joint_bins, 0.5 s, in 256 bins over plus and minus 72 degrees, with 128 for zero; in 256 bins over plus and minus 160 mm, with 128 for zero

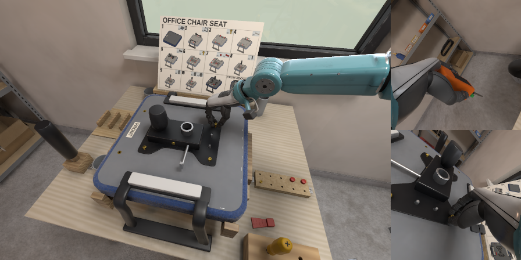R joints 105 44 -111 102 86 -37 10, 533 -136 238, 0 0 -100, 64 77 0, 3, tips 15 37 125, 24 55 126, 6 55 125. L joints 70 58 -41 66 37 -80 43, 583 599 300, -2 5 -100, -67 -74 -2, 35, tips 21 -20 124, 24 -71 126, 6 -69 125. Torso joints 291. Base. Camera 152 -11 644, 66 -9 -75, -14 -99 0

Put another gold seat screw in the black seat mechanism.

128 128 128 128 128 128 128 22 128 123 129 129 132 129 128 131 128 128 128 128 128 128 128 128 53 129 128 128 128 128 128 128 128 128 128 128 128 128
